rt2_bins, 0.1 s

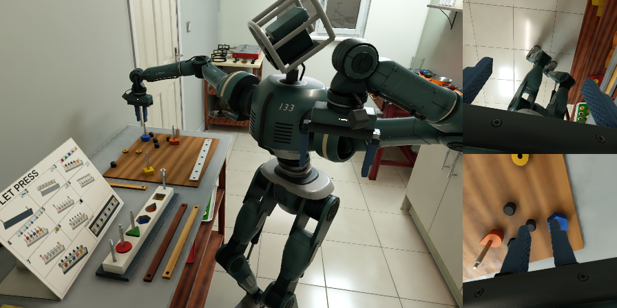R 192 -735 152, 1 0 -100, 53 -85 0, 25. L 336 351 424, 0 0 -100, 50 -86 0, 110. Base. Camera 874 621 740, -61 -64 -47, -74 68 3

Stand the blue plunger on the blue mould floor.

0 120 114 125 128 128 128 198 128 128 128 128 128 128 0 128 128 128
